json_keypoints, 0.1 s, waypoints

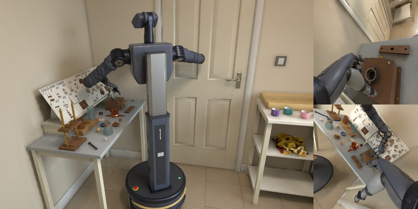R 360 -110 1047, 0 0 -100, 18 98 0, 96, tips 15 -12 123, 21 106 124, 4 106 125, -13 107 122, -28 104 102. L 520 241 885, -1 1 -100, -21 98 1, 71, tips 15 11 123, 16 -106 124, 6 -44 76, -10 -40 66, -22 -39 59. Base. Camera -1477 403 1541, 89 -26 -36, -29 -96 -3
{"right": {"points": [359.7, -110.4, 1167.4, 349.5, -167.5, 1047.4, 370.0, -53.4, 1047.4], "thumb": [14.9, -12.0, 123.1], "index": [21.1, 105.7, 124.2], "middle": [4.0, 106.3, 125.3], "ring": [-12.5, 106.7, 121.6], "little": [-28.1, 104.4, 102.2]}, "left": {"points": [520.8, 239.9, 1004.8, 510.6, 285.3, 885.2, 529.5, 196.0, 884.5], "thumb": [15.1, 11.4, 123.2], "index": [15.7, -106.0, 123.6], "middle": [6.2, -43.8, 76.4], "ring": [-9.7, -40.3, 65.6], "little": [-21.6, -38.7, 59.4]}, "base": [0.0, 0.0, 0.000]}

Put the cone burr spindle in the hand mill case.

{"right": {"points": [359.0, -111.0, 1167.6, 349.1, -168.0, 1047.5, 369.6, -53.8, 1047.7], "index": [21.1, 105.6, 124.3]}, "left": {"points": [522.0, 239.6, 1009.7, 512.3, 282.7, 890.0, 530.2, 198.0, 889.4], "thumb": [15.1, 4.4, 123.7], "index": [15.2, -100.9, 124.7], "middle": [5.9, -43.7, 75.1], "ring": [-9.7, -40.4, 65.8], "little": [-21.4, -38.7, 59.4]}, "base": [0.0, 0.0, 0.001]}
